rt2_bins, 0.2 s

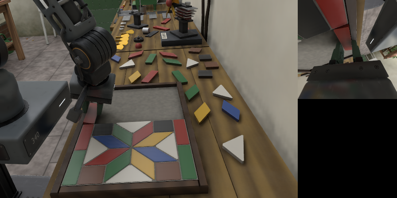R 321 16 29, -26 33 -91, -97 -10 24, 25. Camera 541 -528 365, -12 86 -50, 99 10 -6

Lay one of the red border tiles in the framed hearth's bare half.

0 128 128 128 128 128 128 147
